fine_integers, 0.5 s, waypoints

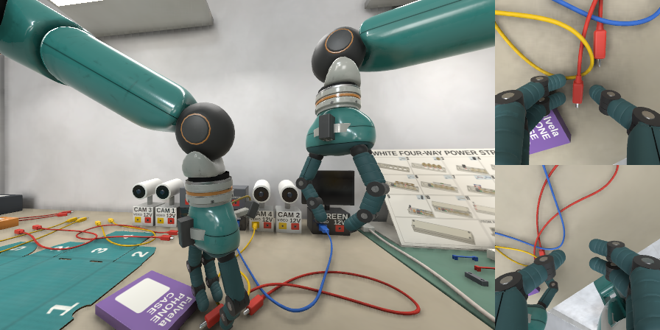R 442 -87 992, -8 3 -100, -64 -77 2, 26, tips 0 -22 145, 12 21 147, -12 21 146. L 415 78 871, 8 -4 -100, -69 -73 -3, 26, tips 0 22 145, 12 -21 147, -12 -21 147. Base. Head 7 0. Camera 195 11 1063, 99 12 0, 12 -99 0
44204,-8689,99223,-29481,10674,1297,2624,0,-2235,14532,1152,2098,14661,-1151,2101,14641,41520,7847,87052,29089,-11624,1390,2577,0,2201,14527,1152,-2083,14693,-1152,-2089,14673,0,0,0,1193,15

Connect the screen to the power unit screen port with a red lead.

44176,-8686,99227,-29482,10674,1297,797,0,-1349,14332,1151,1348,14494,-1151,1538,14477,41503,7845,87055,29088,-11630,1378,1055,0,1494,14525,1151,-1051,14702,-1151,-1232,14677,20,4,0,1193,9
